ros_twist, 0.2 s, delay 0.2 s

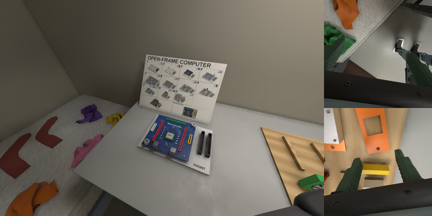R 29 -784 71, 0 1 -100, -97 24 0, 58. L 358 460 103, -1 0 -100, 0 -100 0, 110. Base. Camera 221 -15 441, 74 -13 -66, -17 -99 0

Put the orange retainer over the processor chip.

right_twist: {linear: {x: -0.003, y: -0.001, z: -0.023}, angular: {x: 0.00, y: 0.00, z: 0.00}}
right_gripper: {position: 0.058}
left_twist: {linear: {x: 0.000, y: 0.000, z: 0.000}, angular: {x: 0.00, y: 0.00, z: 0.00}}
left_gripper: {position: 0.110}
cmd_vel: {linear: {x: 0.000, y: 0.000}, angular: {z: 0.00}}
